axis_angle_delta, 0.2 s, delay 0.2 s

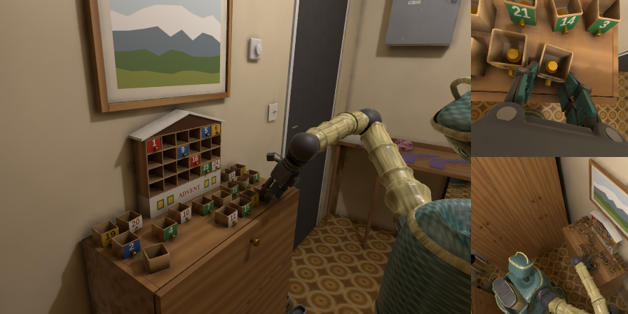R 538 -279 31, 44 -25 -87, -47 -88 1, 49. Camera 368 634 468, 30 -90 -32, -94 -33 3

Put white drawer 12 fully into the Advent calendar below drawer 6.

position: 0.2 0.1 1.3; gripper: 3.7
